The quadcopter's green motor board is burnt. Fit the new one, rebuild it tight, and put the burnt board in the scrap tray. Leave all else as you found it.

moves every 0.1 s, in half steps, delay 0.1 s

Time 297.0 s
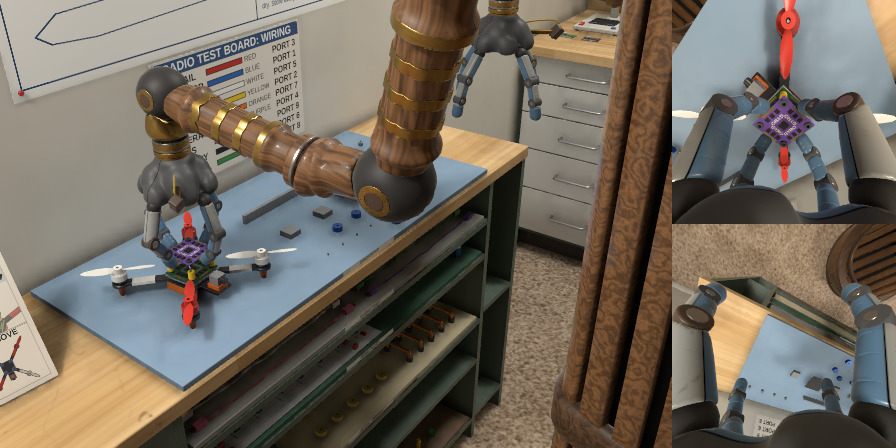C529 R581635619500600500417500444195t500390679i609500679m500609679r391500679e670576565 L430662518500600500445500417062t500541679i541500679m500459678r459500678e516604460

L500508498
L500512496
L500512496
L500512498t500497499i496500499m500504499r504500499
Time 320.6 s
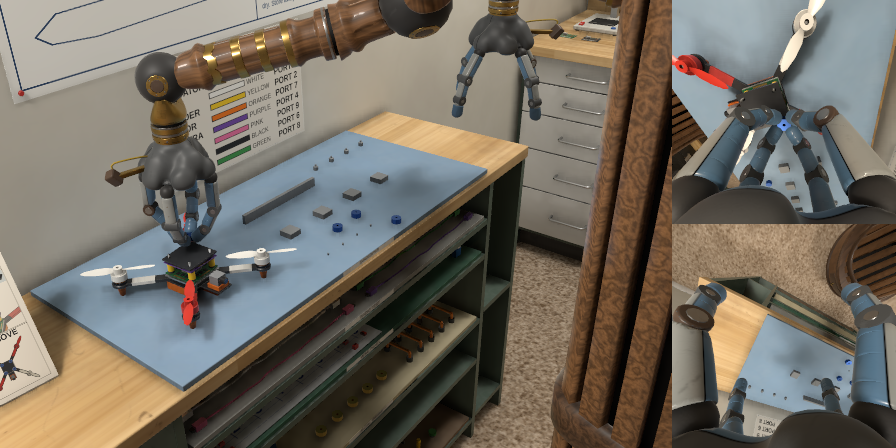C529 R581635619500600500417500444195t500390679i609500679m500609679r391500679e670576565 L429660527501600500401501511015t500517679i517499678m500483679r483500679e529561521

hold
hold
L500502496
L500506496500508500500
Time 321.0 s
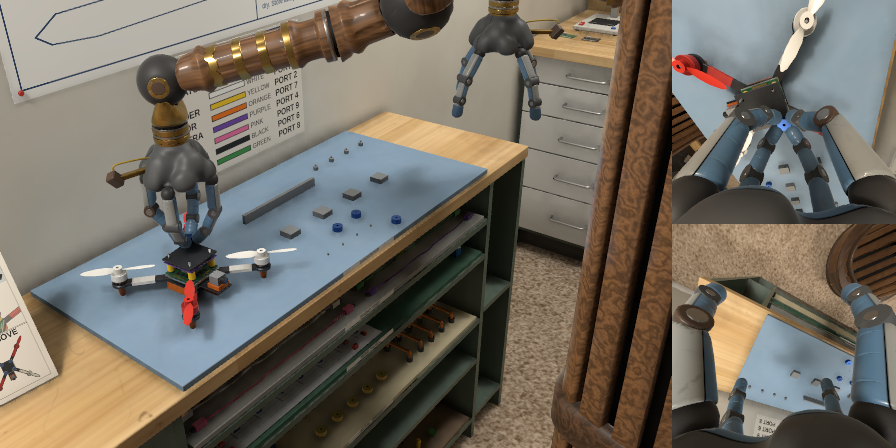C529 R581635619500600500417500444195t500390679i609500679m500609679r391500679e670576565 L429660527500600500401500511015t500517679i517499678m500483679r483500679e529561521

L500504498500544500500i489500494m500514492r511500494
L500502498500582500500
L500500496502600500500
L500500496502604500500
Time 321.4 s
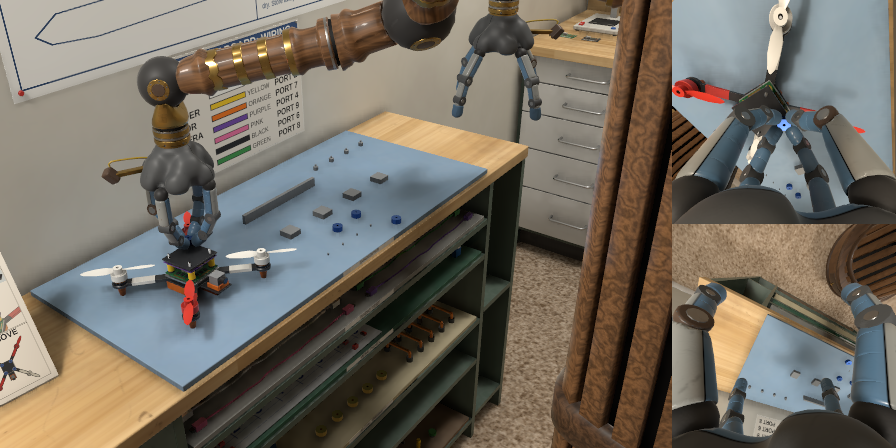C529 R581635619500600500417500444195t500390679i609500679m500609679r391500679e670576565 L429661527500600500414500551014t500517679i517499678m500483679r483500679e530568515

L498500496502604500500
L498500496502606500500
L498500496502608500500
L498500496500608500500
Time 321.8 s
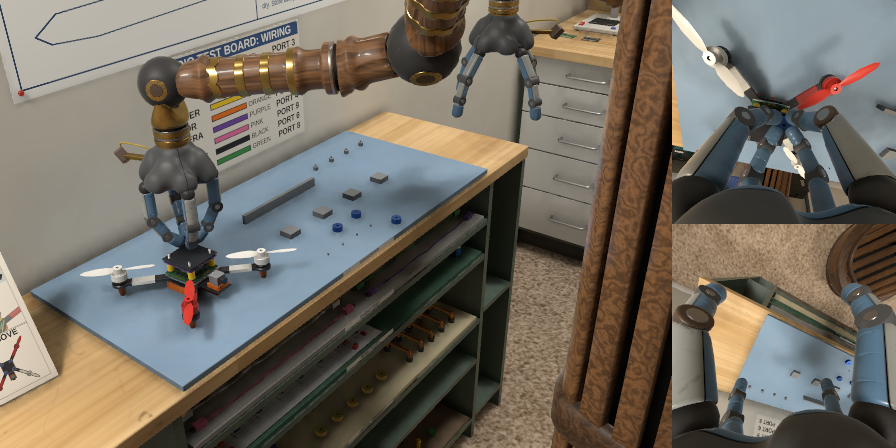C529 R581635619500600500417500444195t500390679i609500679m500609679r391500679e670576565 L429661527500600500477500597014t500517679i517499678m500483679r483500679e530579505

L498500496500608500500
L498500496502608500500
L498500496502608498500e482534456
L498500496502608498500
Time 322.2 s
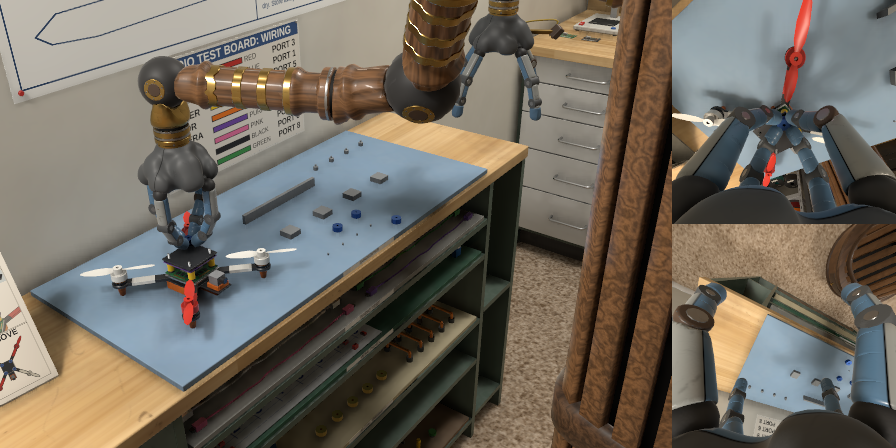C529 R581635619500600500417500444195t500390679i609500679m500609679r391500679e670576565 L429661527500600500548500588014t500517679i517499678m500483679r483500679e529586497

L498500496502608500500
L498500496502608500500
L498500496502608500500e475520462
L498500496502608500500
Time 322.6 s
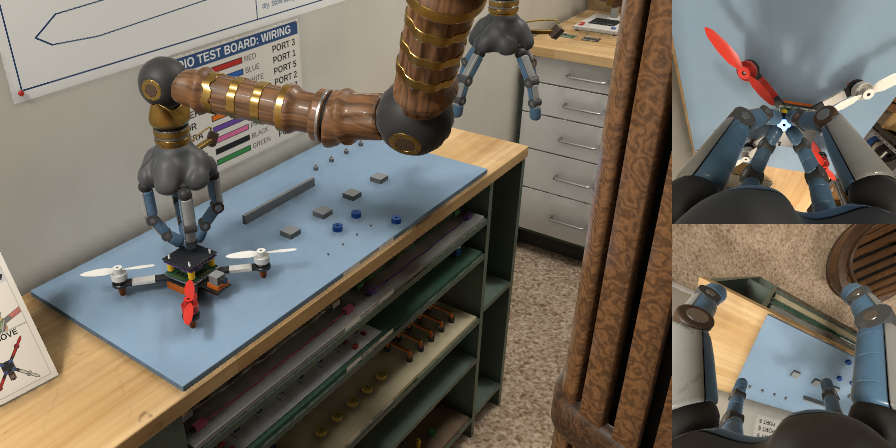C529 R581635619500600500417500444195t500390679i609500679m500609679r391500679e670576565 L429661527500600500597500524014t500517679i517499678m500484679r483500679e525594486

L500500496500606500500
L500500496500604500500
L498500496502602500500
L498500496502602498500e482508482
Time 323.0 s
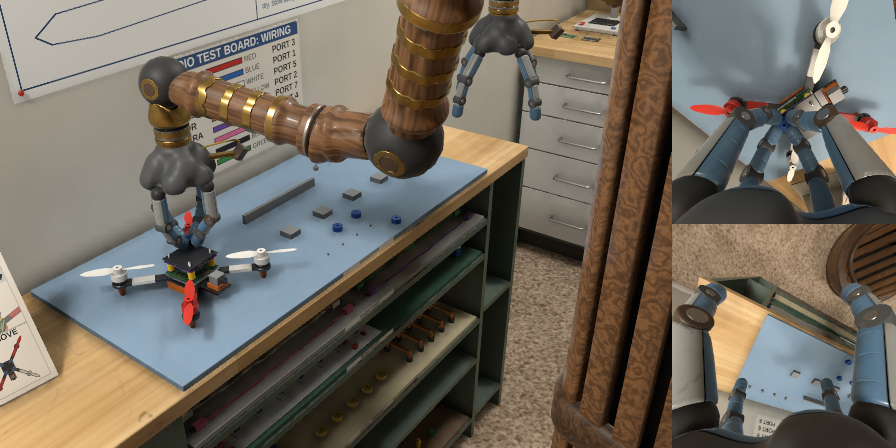C529 R581635619500600500417500444195t500390679i609500679m500609679r391500679e670576565 L429661527500600500584500446014t500517679i517499678m500483679r483500678e520598477

L498500496500602500500i489501495r510499495
L498500496500604500500
L498500496502604500500
L498500496502602500500
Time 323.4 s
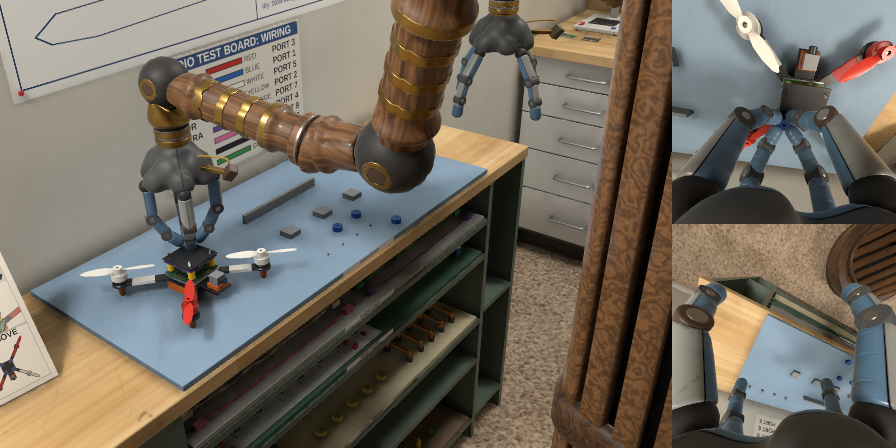C529 R581635619500600500417500444195t500390679i609500679m500609679r391500679e670576565 L429661527500600500522500402014t500517679i517500679m500483679r483500679e517600472

L498500496502602500500e487502491
L498500496500600500500
L498500496500598500500
L498500496502598500500
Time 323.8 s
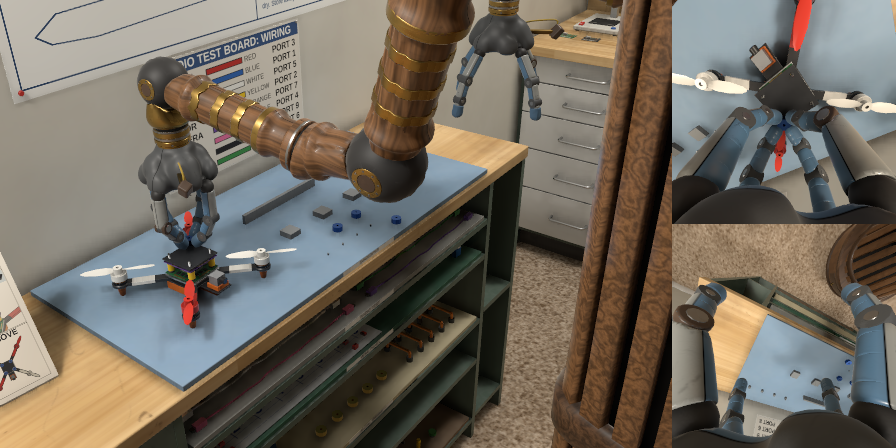C529 R581635619500600500417500444195t500390679i609500679m500609679r391500679e670576565 L429661527500600500439500421014t500517679i517500679m500483679r483499679e513602467

L498500496502598500500
L498500496502598500500
L498500496500598500500e492500497
L498500496500598502500
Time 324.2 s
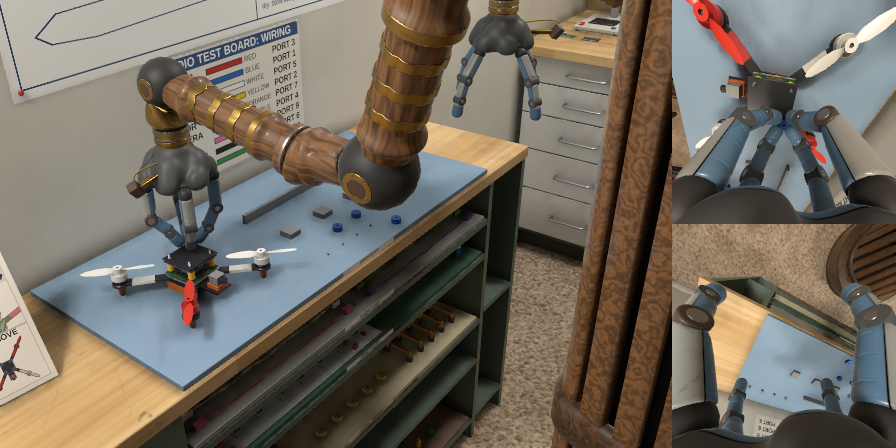C529 R581635619500600500417500444195t500390679i609500679m500609679r391500679e670576565 L429661527501600500403501474014t500517679i517500679m500483679r483499679e511602464

L498500496502598502500i490500495m501513493r511500495
L498500496502574500500t500496498i495500498m500506497r505500498
L498498496500536500500t500501500i500501500m500499500r500499500
L498498496500512500500i501500500r499500500
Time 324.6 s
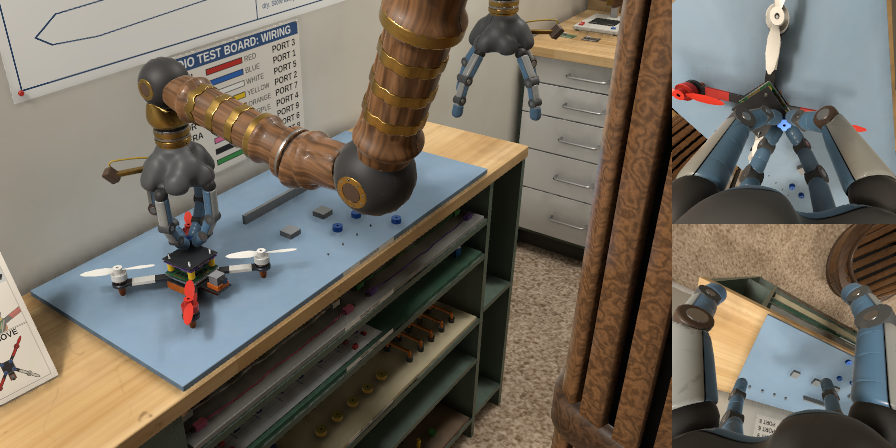C529 R581635619500600500417500444195t500390679i609500679m500609679r391500679e670576565 L429661527500600500409500541015t500517679i517499679m499483679r482500679e510603462

Lt500501500i502500500m500499500r499500500
Lt500502499i502500499m500498499r498500499
Lt500503500i504500500m500497500r497500499
Lt500505500i505500500m501494500r496500499
